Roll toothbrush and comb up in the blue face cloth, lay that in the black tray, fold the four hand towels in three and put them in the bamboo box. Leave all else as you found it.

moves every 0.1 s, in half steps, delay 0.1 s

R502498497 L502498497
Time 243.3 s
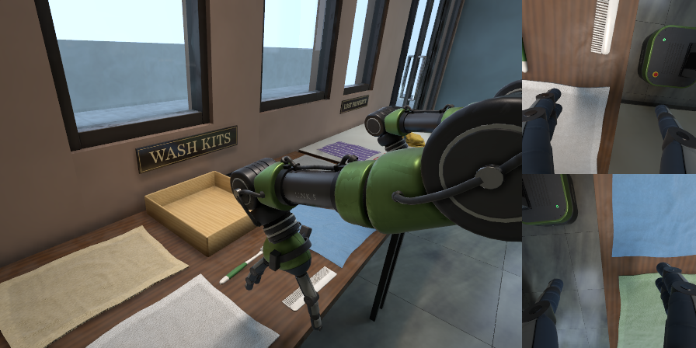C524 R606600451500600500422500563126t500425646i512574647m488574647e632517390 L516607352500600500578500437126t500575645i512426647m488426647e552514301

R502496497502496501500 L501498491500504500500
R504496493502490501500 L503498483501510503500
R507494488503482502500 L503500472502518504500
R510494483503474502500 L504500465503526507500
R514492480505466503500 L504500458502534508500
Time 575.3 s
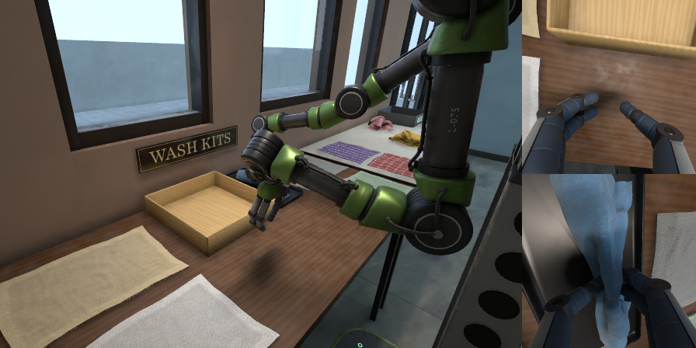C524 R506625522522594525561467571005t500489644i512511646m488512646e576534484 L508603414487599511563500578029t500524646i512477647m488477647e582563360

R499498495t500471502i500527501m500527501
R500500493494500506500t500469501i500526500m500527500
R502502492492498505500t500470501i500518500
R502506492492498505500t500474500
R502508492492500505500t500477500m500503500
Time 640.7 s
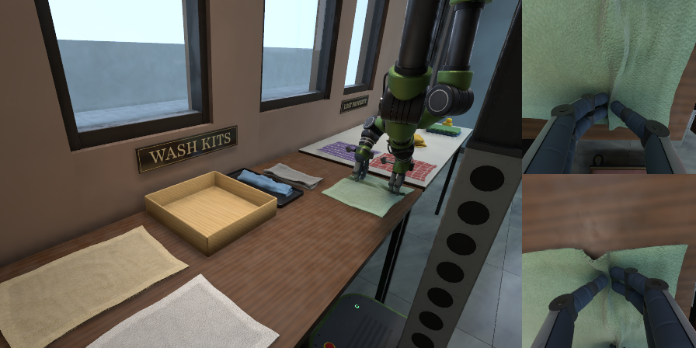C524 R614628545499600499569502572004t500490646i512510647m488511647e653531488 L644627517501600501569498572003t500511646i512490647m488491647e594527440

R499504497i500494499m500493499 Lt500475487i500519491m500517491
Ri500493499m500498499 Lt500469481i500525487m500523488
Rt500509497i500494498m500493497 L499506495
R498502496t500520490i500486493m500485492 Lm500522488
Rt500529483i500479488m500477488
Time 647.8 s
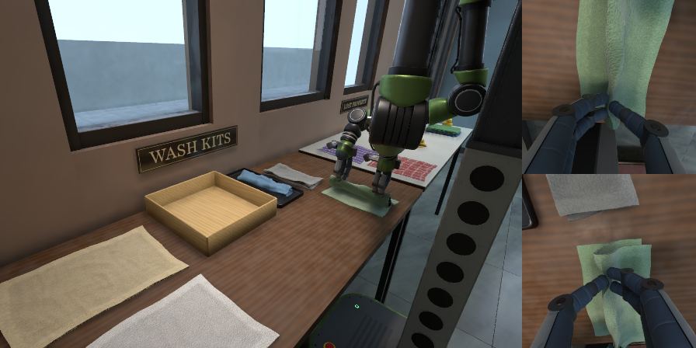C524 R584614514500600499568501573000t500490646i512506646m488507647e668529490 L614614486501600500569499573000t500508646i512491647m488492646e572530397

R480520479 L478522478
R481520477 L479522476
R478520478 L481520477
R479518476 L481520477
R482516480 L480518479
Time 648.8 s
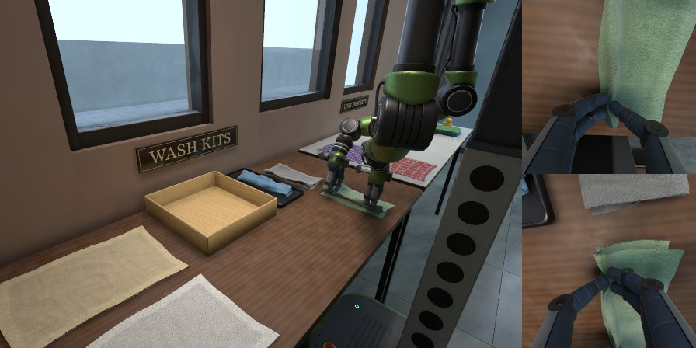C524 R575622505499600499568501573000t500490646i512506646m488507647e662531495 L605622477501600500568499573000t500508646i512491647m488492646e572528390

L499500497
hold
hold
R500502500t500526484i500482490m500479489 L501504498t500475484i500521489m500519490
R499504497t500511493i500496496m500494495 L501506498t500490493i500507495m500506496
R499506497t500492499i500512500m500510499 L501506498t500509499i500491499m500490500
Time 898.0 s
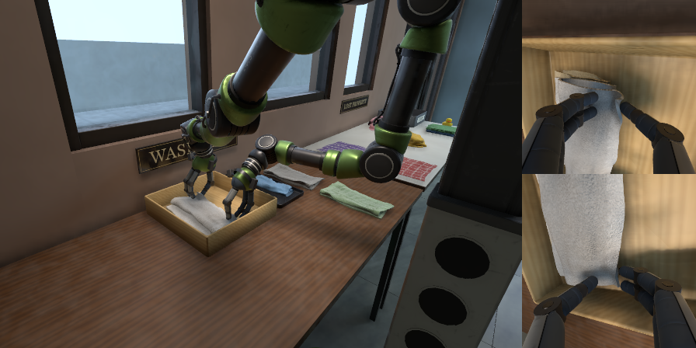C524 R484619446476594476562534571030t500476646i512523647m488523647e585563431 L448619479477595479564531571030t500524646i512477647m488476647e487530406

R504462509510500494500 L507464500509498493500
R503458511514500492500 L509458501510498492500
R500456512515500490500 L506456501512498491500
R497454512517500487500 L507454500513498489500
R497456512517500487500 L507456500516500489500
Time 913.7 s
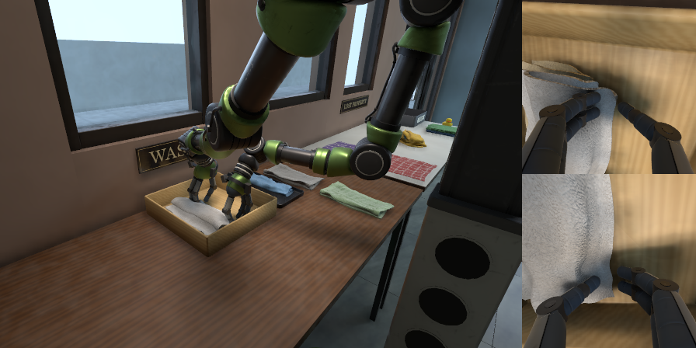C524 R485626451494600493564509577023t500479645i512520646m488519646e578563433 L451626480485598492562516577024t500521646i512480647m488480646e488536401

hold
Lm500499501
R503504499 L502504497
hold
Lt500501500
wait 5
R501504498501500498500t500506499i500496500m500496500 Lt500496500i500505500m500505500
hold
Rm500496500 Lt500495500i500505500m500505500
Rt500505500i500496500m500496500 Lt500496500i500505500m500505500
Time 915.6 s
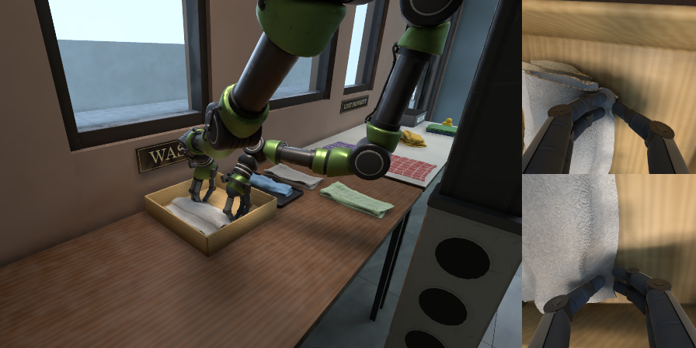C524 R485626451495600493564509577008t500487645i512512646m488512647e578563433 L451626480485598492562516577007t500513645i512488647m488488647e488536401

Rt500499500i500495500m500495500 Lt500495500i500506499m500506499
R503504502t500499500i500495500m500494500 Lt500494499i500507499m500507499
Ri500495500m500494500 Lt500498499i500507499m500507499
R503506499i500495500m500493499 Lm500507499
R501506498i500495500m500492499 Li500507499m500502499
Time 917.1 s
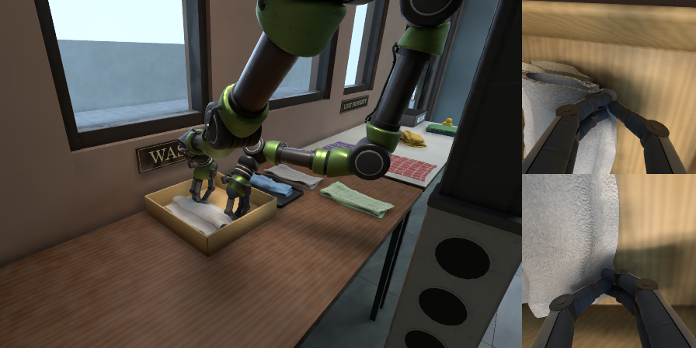C524 R485627451495600493564508577000t500497641i512498644m488497644e578563433 L451626480485598492562516577000t500508645i512495647m488495647e487535401

R501502498
R501504498
L504504498
hold
R501504498
hold
L503506495
hold
L503506495501500498500
hold
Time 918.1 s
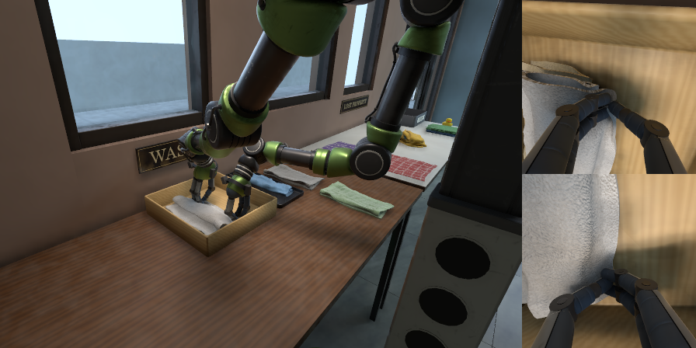C524 R485627451495600493564509577000t500497641i512498644m488497644e578562433 L451627480485598492562516577000t500508645i512495647m488495647e487535401

hold
hold
R501496498
R501492498
R499488497
R499486497
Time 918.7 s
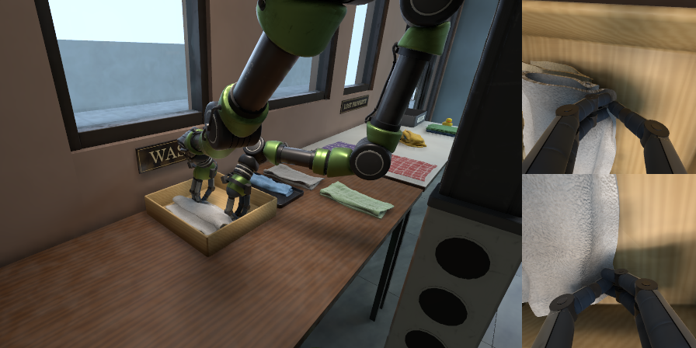C524 R485626451495600493564508577000t500497641i512498644m488497644e578563433 L451627480485599492562516577000t500508645i512495647m488495647e487535401

hold
R500494500
hold
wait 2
R503498499499500502500t500518489i500485491m500486491
R502496501496500502500t500510494i500493495m500494495
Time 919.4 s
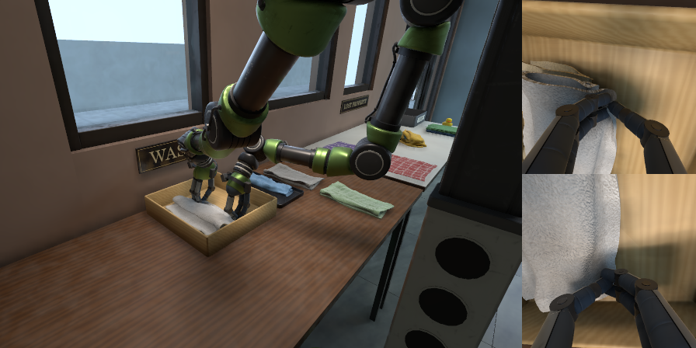C524 R485625451495600493564508577000t500497641i512498644m488497644e578563433 L451627480485599492562516577000t500508645i512495647m488495647e487535401

R505494503495500504500t500495501i500509500m500510500
R504492505494500506500t500483504i500517502m500520502
R506490506491500507500t500482504i500519503m500519503
R506490506490500508500i500516503m500516503
R508490507490500508500t500494501m500508501
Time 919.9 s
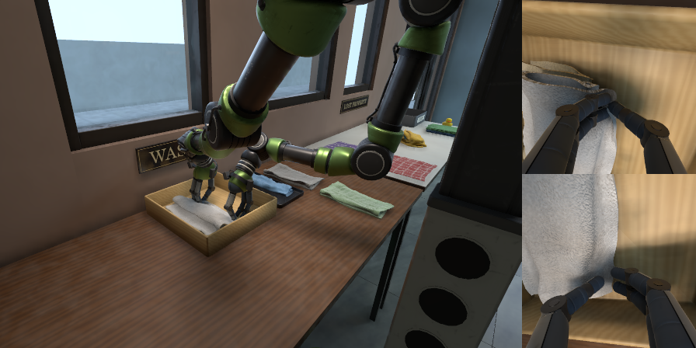C524 R486623452490599488563516576018t500481645i512516646m488517647e579563433 L451627480485599492562516577000t500508645i512495647m488495647e487535401

R506492506491500507500
R505496503i500501500m500501500
R502502501496500502500
hold
hold
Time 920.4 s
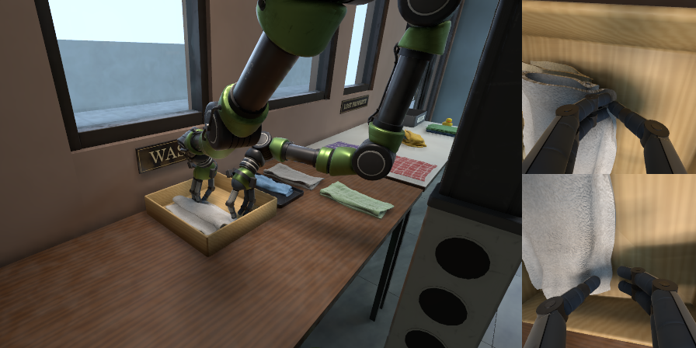C524 R487623453487598483562521575023t500479645i512520647m488520647e580563433 L451627480485599492562516577000t500508645i512495647m488495647e487535401

hold
R501502498503500499500
R499504497504500498500
R499508495505500496500
R497510493506500494500
R497512493
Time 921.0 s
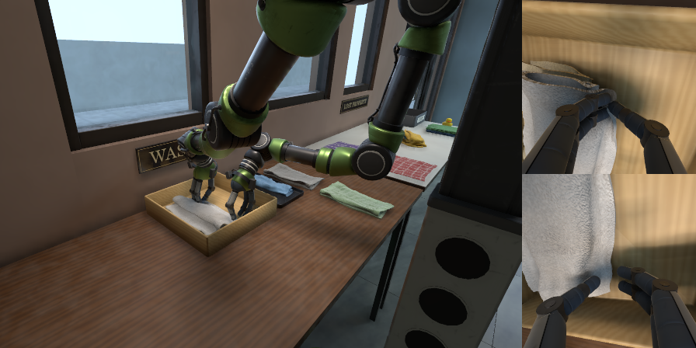C524 R487624453489598486563518576023t500479645i512520647m488520647e580563433 L451627480485599492562516577000t500508645i512495647m488495647e487535401

R498512496
hold
R501504498
hold
hold
Rt500501501
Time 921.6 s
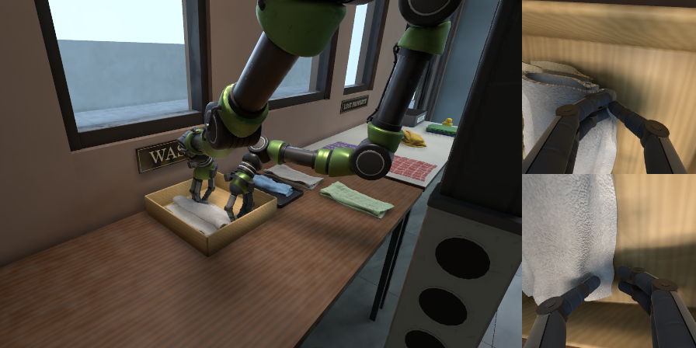C524 R486626452490599487563517576024t500479645i512520647m488520647e579563433 L451627480485599492562516577000t500508645i512495647m488495647e487535401

hold
R500502500
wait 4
R500502500t500500499
R501504498
hold
hold
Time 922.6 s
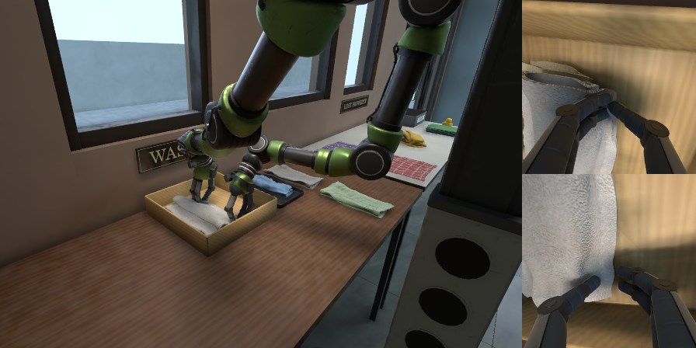C524 R486626452490599487563517576023t500479645i512520647m488520647e579563433 L451627480485599492562516577000t500508645i512495647m488495647e487535401

R501504498
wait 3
Rt500501500m500499500
hold
hold
R502504501t500504500i500495500m500495500
R503504502m500495500
R505504503t500504500i500495500m500495500
R504504505t500505500i500495500m500495500
R506506506t500500501i500495500m500495500
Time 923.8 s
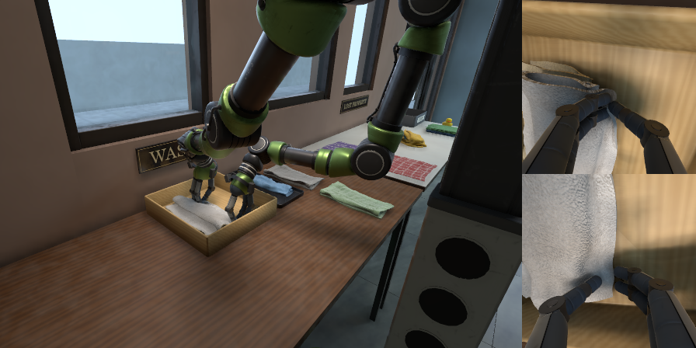C524 R486626453490599487563517576015t500482646i512514647m488514647e579563434 L451627480485599492562516577000t500508645i512495647m488495647e487535401

R506506506t500499500i500495500m500495500
R506506506i500494500m500494500
R506506506i500494500m500494500
R507506504i500494500m500494500
R505506503t500501500i500494500m500494500
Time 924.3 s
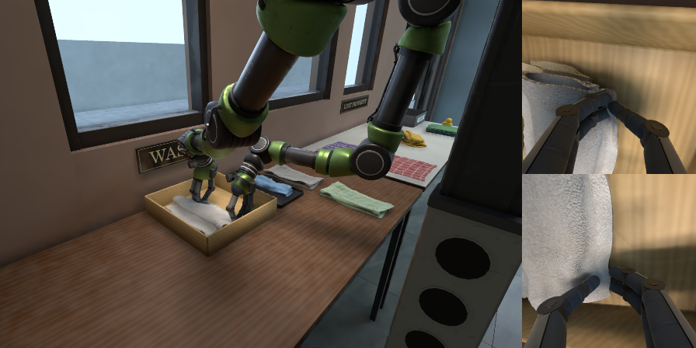C524 R487627454489598486563517576012t500478646i512508647m488507647e579563434 L451627480485599492562516577000t500508645i512495647m488495647e487535401

Ri500493499m500494499
Rt500507498i500495498m500495498
Rt500520493i500487493m500488494
Rt500530486i500481488m500482489
Rt500529485i500480488m500481488
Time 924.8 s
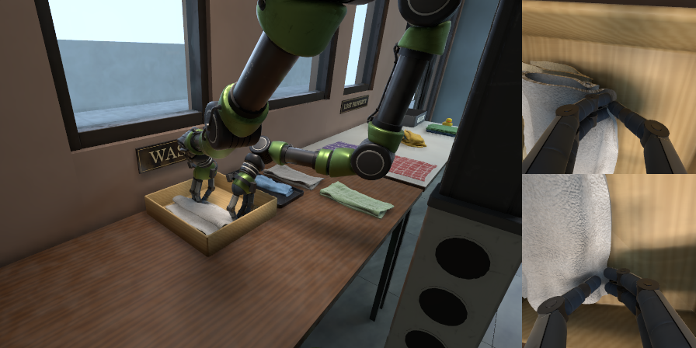C524 R488627454489598486563517576000t500483644i512500645m488500645e579563434 L451627480485599492562516577000t500508645i512495647m488495647e487535401

Rt500523488m500481489
Rm500486492
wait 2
R501500498 L503500495
R499494497503500499500 L503496495
R500486496 L501488494501500498500
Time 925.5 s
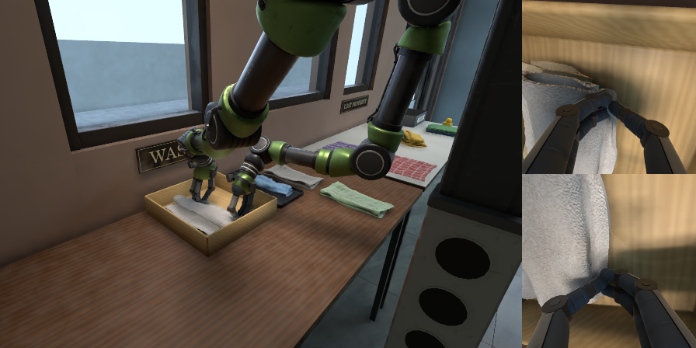C524 R488627454490599487563517576000t500489642i512497643m488494643e579563434 L451626480485599492562516577000t500508645i512495647m488495647e487536401

R499478495 L501480494503500499500
R498472492i500486492m500486491 L499472495
R494468490503500499500 L498470492504500498500
R493470489 L495468492504500498500
R490470489 L494470490504502498500
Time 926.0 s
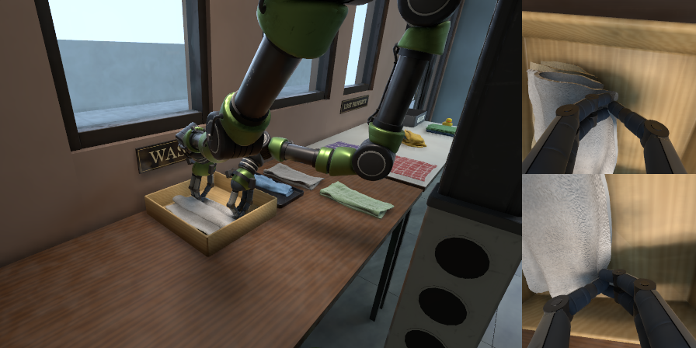C524 R487622453490599488563515576000t500492641i512495643m488495643e580563433 L451622479486599494562514577000t500508645i512495647m488495646e489539397

R490472489501500498500 L493472491504502498500
R490474489 L493474491
R494480490501500498500 L496480491501502498500
R495484492 L498484492
L499488495
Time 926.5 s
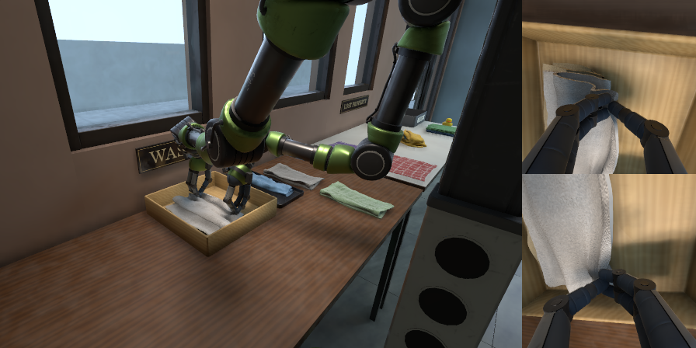C524 R485617451491599489563514576000t500492641i512495643m488495643e579563433 L449617478488599496563511577000t500508645i512495647m488495646e489542394

L499494497
hold
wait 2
R499494495 L500494496501500498500
R496490491 L497488493
R492482486503500499500 L493482489
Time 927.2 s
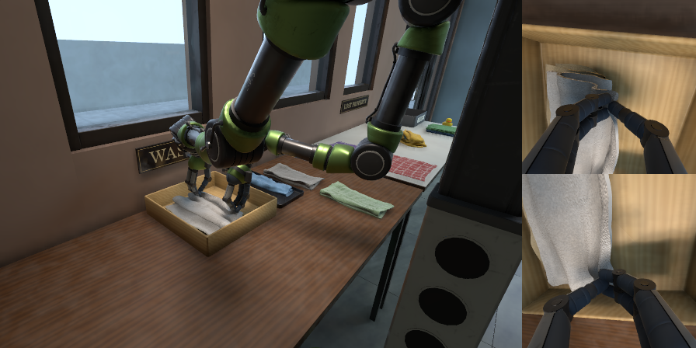C524 R484616451491599489563514576000t500492641i512495643m488495643e579563433 L449615477488599496563511577000t500508645i512495647m488495646e489543393

R489476484 L490476485502500497500
R486470480503502499500 L488472481
R484468479 L486468480502502497500
R484468476503502499500 L486468480502502497500
R483466478 L485466482502502497500
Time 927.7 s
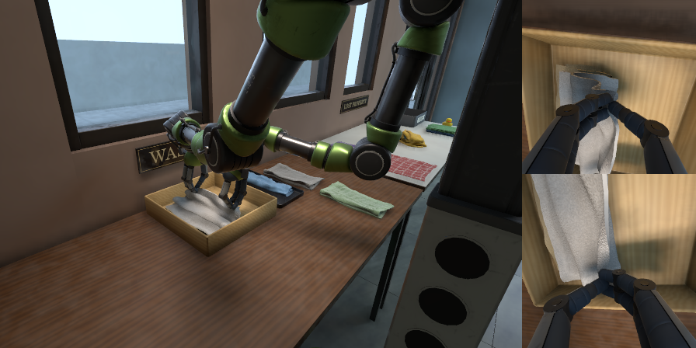C524 R481610447492599491564512576000t500492641i512495643m488495643e577562433 L446610474490599497564508576000t500508645i512495647m488495646e488544390

R484468479 L485468482502502497500
R486470480502500501500 L487472483
R489476484 L492478486502500497500
R494482487 L494482490
R497490493
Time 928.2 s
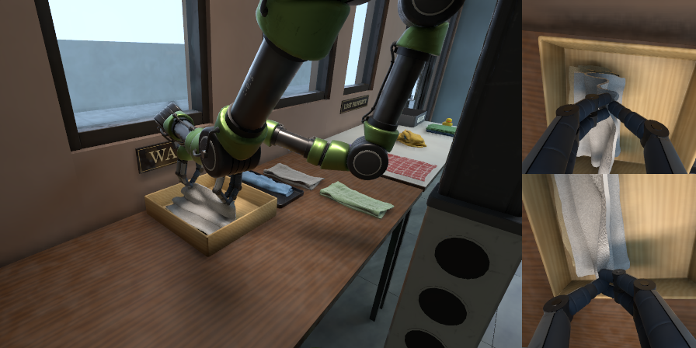C524 R478604443492599493564511576000t500492641i512495643m488495643e575562433 L443604471492600499565506576000t500508645i512495647m488495646e487545388

hold
L501498498
hold
hold
R500490496 L500490496
R497480493 L497482493
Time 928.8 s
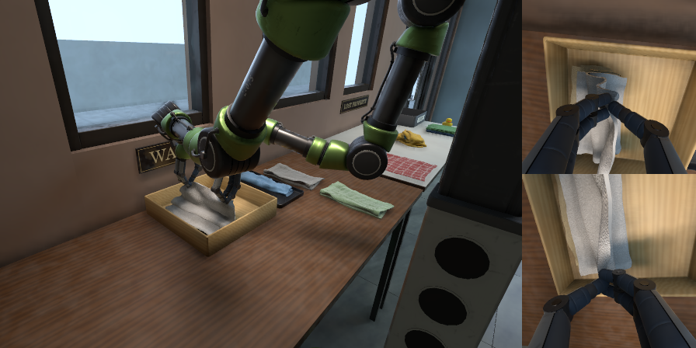C524 R478603443492599493564511576000t500492641i512495643m488495643e575562433 L443603471493600499565505576000t500508645i512495647m488495646e487545388

R494470490503500499500 L496474491503500499500
R493466489 L494470490
R493460489 L494464487504502498500
R491456488 L493458489504502498500
R491452488 L493456489504500498500
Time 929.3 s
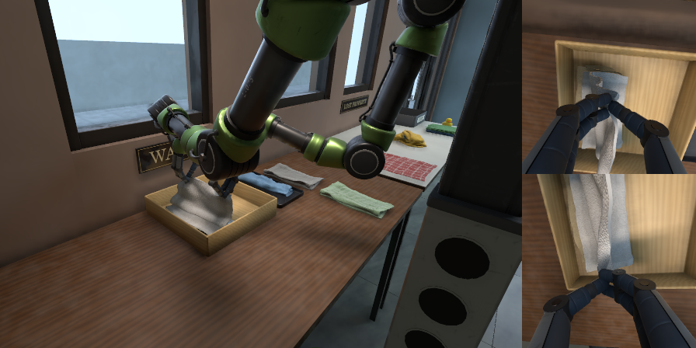C524 R476596441492599494564510576000t500492641i512495643m488495643e572562433 L441596468494600501565503576000t500508645i512495647m488495646e486546386

R490450485502502501500 L493454489504500498500
R492450486 L494454490
R493450489501500503500 L497454493
R499450495 L501452498501500498500
R501448498501500503500 L503452502
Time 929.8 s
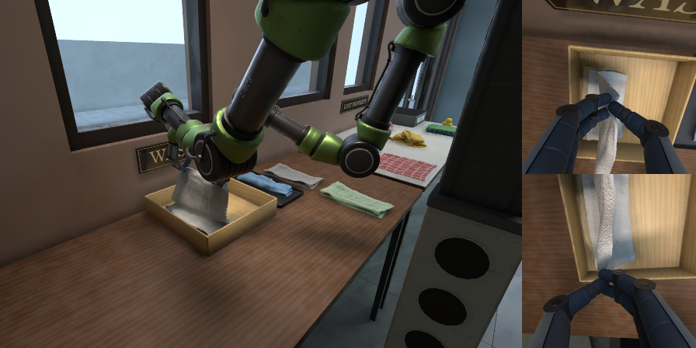C524 R474586438491599495565510576000t500492641i512495643m488495643e569561433 L440588467495600503565501576000t500508645i512495647m488495646e485546385

R505448503 L505452503
R507448504503500502500 L507454504
R507456504t500496505i500505504m500505504 L507460504
R505474503502500501500i500509504m500509504
Rm500509503
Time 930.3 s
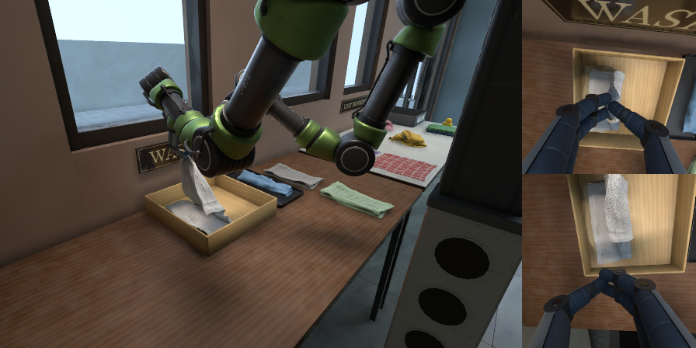C524 R475575439490599496564510576000t500490643i512497645m488497645e567560434 L441578468496600503565500576000t500508645i512495647m488495646e484544387

Rt500502501
Rt500505500
Rt500506500
Rt500503499i500499499m500499499
Rt500512493i500490495m500490495
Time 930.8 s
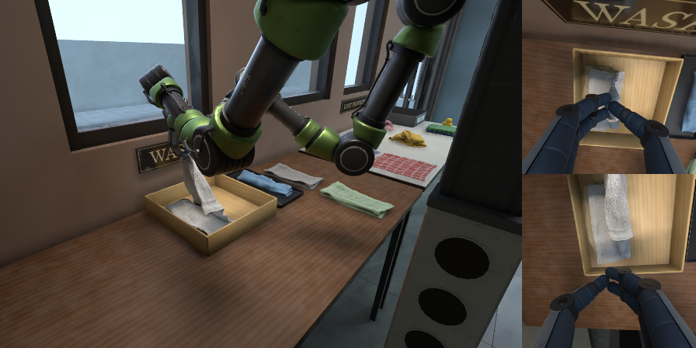C524 R475575439490599496564510576000t500492646i512504647m488504647e566560434 L441578468496600503565500576000t500508645i512495647m488495646e484544387

Rt500519489i500484492m500484492
Rt500524485i500481489m500480489
Rt500516491i500487493m500487493
Rt500509495i500492496m500492496
Rt500502499i500498499m500498499
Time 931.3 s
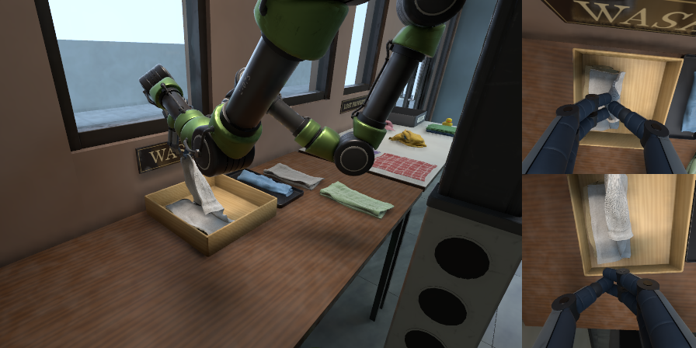C524 R475575439490599496564510576000t500497643i512500645m488500645e566560434 L441578468496600503565500576000t500508645i512495647m488495646e484544387

Rt500497501i500502501m500502501
hold
Rt500498500i500501500
Rt500499500
R503500499502498501500t500498500i500502500m500502500
R504502500506494501500t500492501i500509501m500509501 L503496499
R508506502512488500500t500485502i500518502m500518502
R510508503518482501500t500483502i500520501m500520501 L503494499
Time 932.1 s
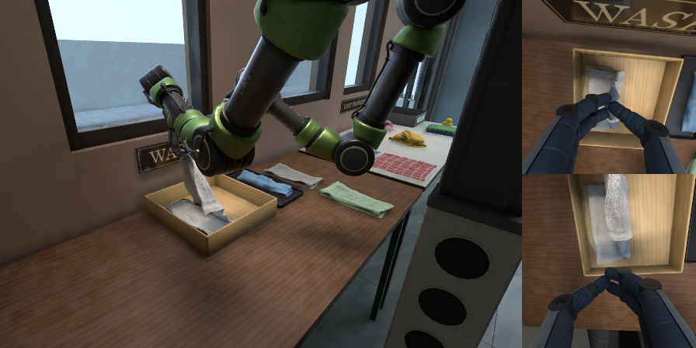C524 R475575440489599498563509577000t500490644i512506646m488506646e567560434 L441577468496600503565500576000t500508645i512495647m488495646e484544387

R511510504524476503500t500488501 L501494498
R511512504527472502500i500508500 L501492498
R513512505528470503500t500499500i500502500m500502500 L503492499
R512514507530468504500 L503492499
R513514505531468502500 L503494499
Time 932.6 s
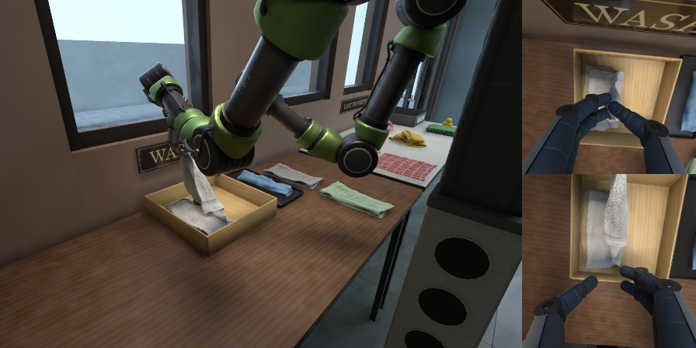C524 R477578441487598512549496587031t500475646i512523647m488523647e568561433 L441576468496600503565500576000t500508645i512495647m488495646e484544388

R513516505531468502500 L503494499
R515516506531468502500 L503492499
R514516508530468504500 L503492499
R514514508530468504500 L503492499
R515514506531468502500 L503492499
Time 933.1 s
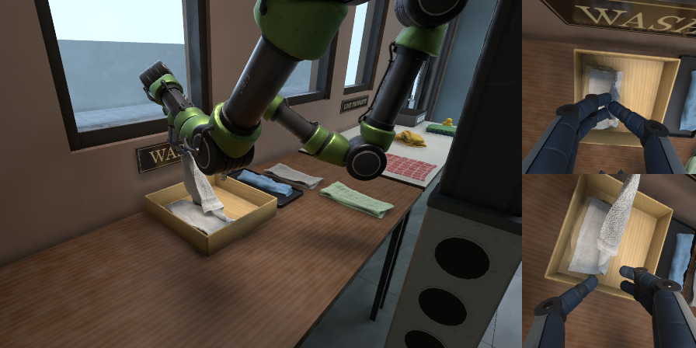C524 R479581443479593531527475593030t500476646i512523647m488523647e573562431 L441575468496600503565500576000t500508645i512495647m488495646e484543388

R515516506531468502500 L503492499
R515518506531468502500 L503492499
R514516508531468502500
R512516507531468502500 L503492499
R509516505530468504500 L503492499
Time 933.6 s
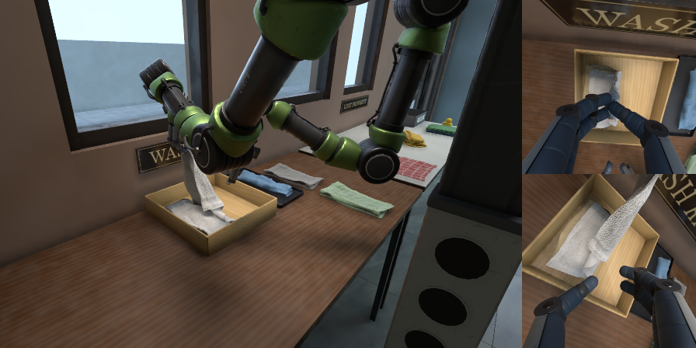C524 R482585446468583545505454589030t500476646i512523647m488523647e580563429 L441574469496600503565500576000t500508645i512495647m488495646e484543388

R503518502530468504500 L503492499
R500518500531468502500 L501492498
R495520497533468503500 L501492498
R493520496531468502500 L501492498
R490520494530468504500 L503492499
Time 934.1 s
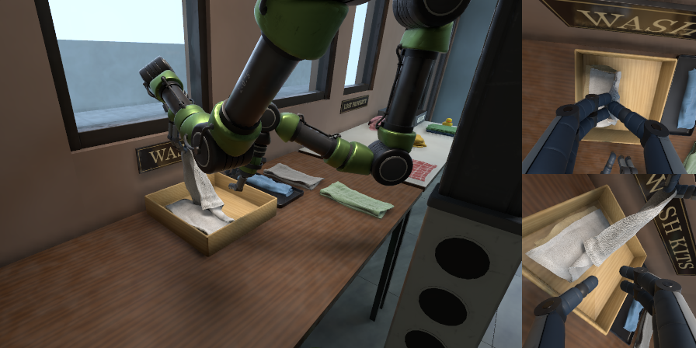C524 R482588447454571554486434574030t500476646i512523647m488523647e587563428 L441572469496600503565500576000t500508645i512495647m488495646e483543388

R488520493530468504500 L503492499
R487520490530468504500 L503492499
R486520492531466502500 L503494499
R486520492531468502500 L503494499
R488520493531468502500 L503494499
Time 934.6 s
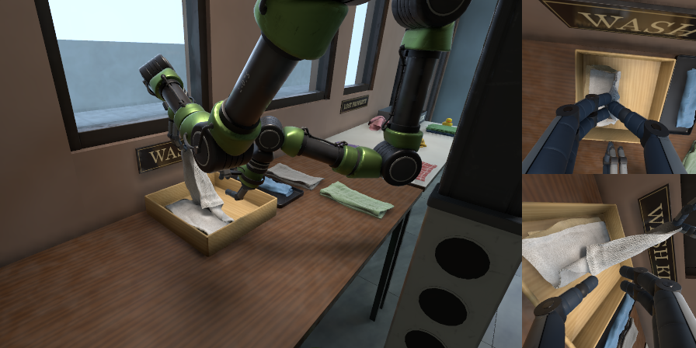C524 R478593446439556555472419551030t500476646i512523647m488523647e592563428 L442571469496600503565500576000t500508645i512495647m488495646e483543389

R490518494528470503500 L503492499
R491514495524474503500
R491512495520480502500 L500494500
R493510496512486503500
L501496498
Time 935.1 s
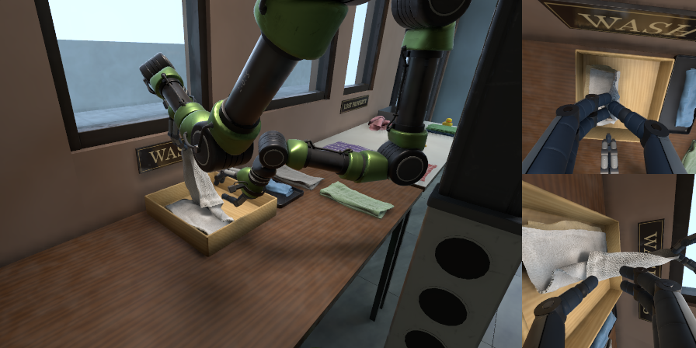C524 R475597444426543551465410526030t500476646i512523647m488523647e596563429 L442570469496600503565500576000t500508645i512495647m488495646e483542389

hold
R501498498
hold
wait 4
R501496498
hold
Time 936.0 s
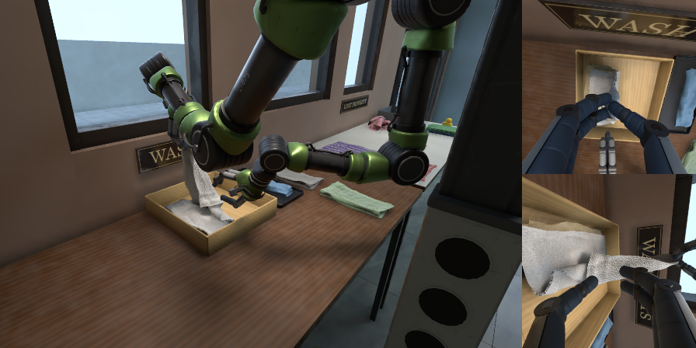C524 R475597444424542550465409524030t500476646i512523647m488523647e597563429 L442570469496600503565500576000t500508645i512495647m488495646e483542389

hold
hold
R501502498502502501500t500504500i500496500m500496500 L501496498
R502504497t500507498i500494498m500494498 L500492500
R501506494503504502500t500503500i500497500m500497500 L500488500
R500508493504506505500t500508497i500493498m500493498 L500484500
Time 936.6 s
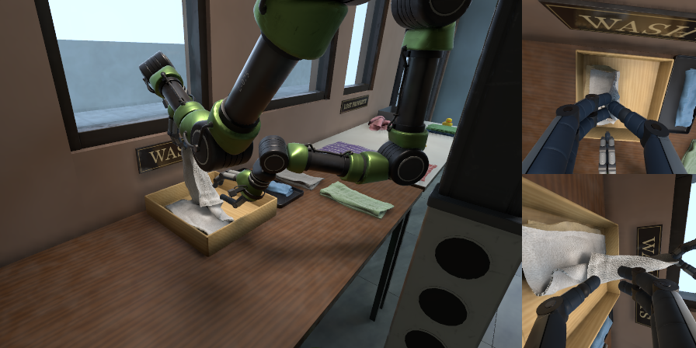C524 R475597444425542551466409523021t500480645i512519646m488519646e596563429 L442569469496600503565500576000t500508645i512495647m488495646e483542389

R498510492506508506500t500499501i500500501m500501501 L500482500
R497512489505508508500 L500480500
R499510490505508508500m500503501 L500480500
R499510490504508505500 L501482498
R500508493504506505500i500501500 L501484498
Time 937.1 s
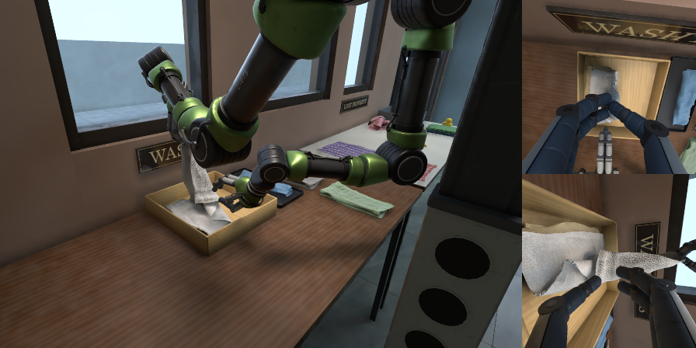C524 R474600442426536557471407522021t500480645i512518647m488519647e596563429 L441566469496600503565500576000t500508645i512495647m488495646e482541390

R500506496 L501488498
R502504497 L500492500
hold
hold
hold
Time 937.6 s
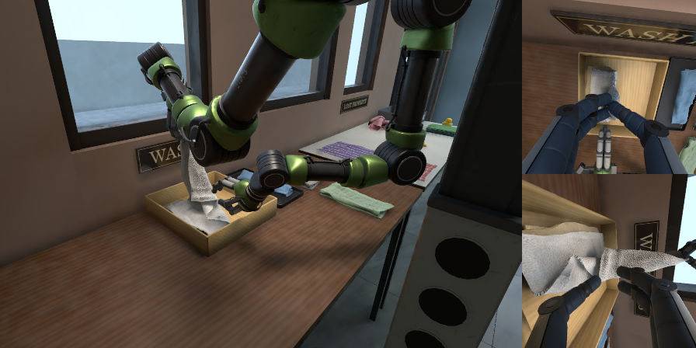C524 R474601442427534559473406521022t500480646i512519647m488519647e595563429 L441564469496600503565500576000t500508645i512495647m488495646e482540391

hold
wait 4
R497500498500502500500
R491502499
R487506499500504500500
R484508500500506500500
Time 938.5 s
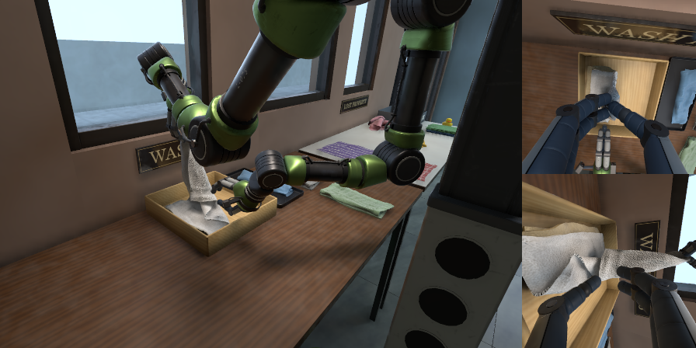C524 R473601442427534559473406521022t500480646i512519647m488519647e594563429 L441564469496600503565500576000t500508645i512495647m488495646e482540391

R479508499500506500500
R478510501500508500500
R477510503501506503500
R481510505504506505500
R483510506504506505500
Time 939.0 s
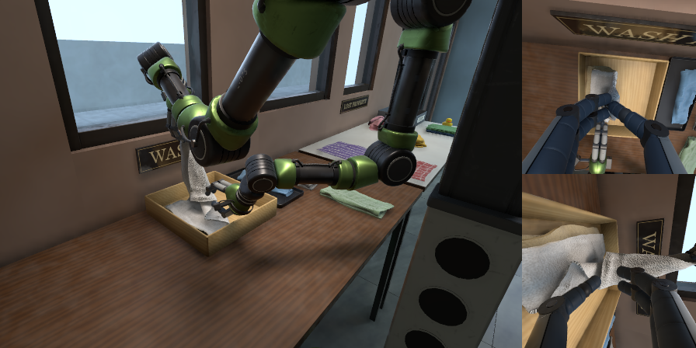C524 R468604442430534563475406522022t500480646i512519647m488519647e588563428 L441564469496600503565500576000t500508645i512495647m488495646e482540391

R484508507504504505500
R487508506504504505500
R490506506
R493504503
hold
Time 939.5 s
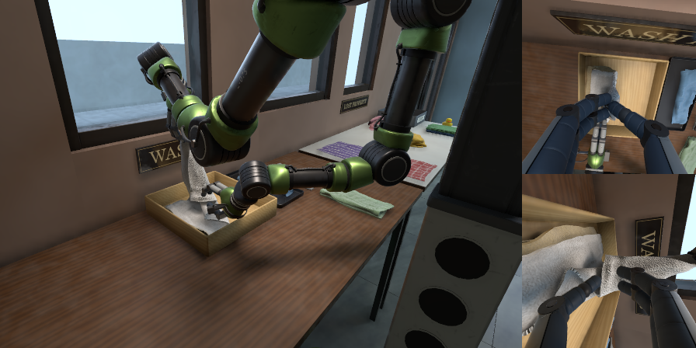C524 R465606444431529566479404520022t500480646i512519647m488519647e584563427 L441564469496600503565500576000t500508645i512495647m488495646e482540391

hold
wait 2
R502500501501500498500 L503500499
R502502501501498494500 L504504500
R502504504504494489500 L506508501
R502506504505492484500 L508512502
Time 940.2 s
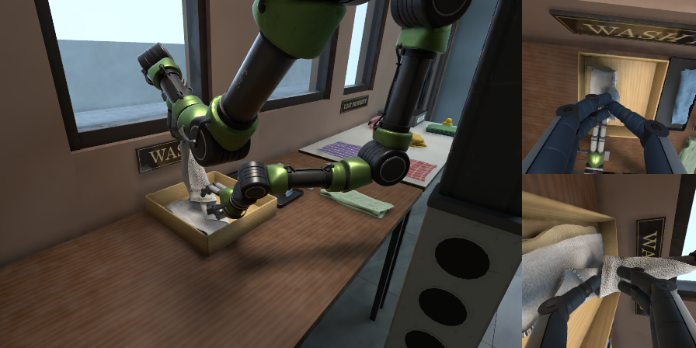C524 R464606444431531566477405520022t500480646i512519647m488519647e583563427 L441565470496600503565500576000t500508645i512495647m488495646e482540391

R503508507505490480500 L508516502
R502510508506490478500 L510518503
R504510509507490476500 L509518505
R504510509507490476500 L509518505
R503510507506488478500 L507518504
